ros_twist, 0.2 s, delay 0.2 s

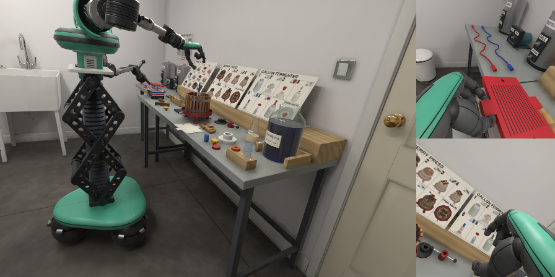R 466 -258 1147, 51 0 -86, 86 0 51, 32, tips 15 14 124, 15 79 125, 6 44 74, -10 40 66, -22 39 59. L 456 670 916, 73 0 -68, 2 -100 2, 13, tips 14 -28 124, 15 -66 125, 7 -45 62, -10 -43 56, -22 -41 51. Base. Camera -87 -1326 1184, 49 80 -35, 87 -49 10

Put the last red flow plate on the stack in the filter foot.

right_twist: {linear: {x: 0.000, y: 0.000, z: 0.000}, angular: {x: 0.00, y: 0.00, z: 0.00}}
right_gripper: {position: 0.032}
right_thumb: {thumb_x: 0.000, thumb_y: 0.000, thumb_z: 0.000}
right_index: {index_x: 0.000, index_y: 0.000, index_z: 0.000}
right_middle: {middle_x: 0.000, middle_y: 0.000, middle_z: 0.000}
right_ring: {ring_x: 0.000, ring_y: 0.000, ring_z: 0.000}
right_little: {little_x: 0.000, little_y: 0.000, little_z: 0.000}
left_twist: {linear: {x: 0.000, y: -0.001, z: -0.024}, angular: {x: 0.00, y: 0.00, z: 0.00}}
left_gripper: {position: 0.000}
left_thumb: {thumb_x: 0.000, thumb_y: 0.000, thumb_z: 0.000}
left_index: {index_x: 0.000, index_y: 0.000, index_z: 0.000}
left_middle: {middle_x: 0.000, middle_y: 0.000, middle_z: 0.000}
left_ring: {ring_x: 0.000, ring_y: 0.000, ring_z: 0.000}
left_little: {little_x: 0.000, little_y: 0.000, little_z: 0.000}
cmd_vel: {linear: {x: 0.000, y: 0.000}, angular: {z: 0.00}}
